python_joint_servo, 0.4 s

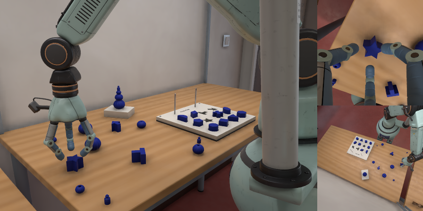R joints -40 36 100 -8 38 130, 374 331 56, -1 0 -100, 10 -99 0, 45, tips 0 -31 146, 26 15 146, -27 15 146. Torso joints 276. Base. Camera -219 616 365, 67 -69 -29, -72 -70 0
arm.servo_j([-0.695, 0.622, 1.750, -0.133, 0.671, 2.265])
arm.gripper.move(0.045)
arm.move_thumb(0.000, -0.031, 0.146)
arm.move_index(0.026, 0.015, 0.146)
arm.move_middle(-0.027, 0.015, 0.146)
torso.move(0.276)
base.move(0.000, 0.000, 0.000)

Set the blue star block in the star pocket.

arm.servo_j([-0.690, 0.667, 1.745, -0.139, 0.630, 2.269])
arm.gripper.move(0.034)
arm.move_thumb(0.000, -0.024, 0.146)
arm.move_index(0.020, 0.012, 0.146)
arm.move_middle(-0.023, 0.012, 0.146)
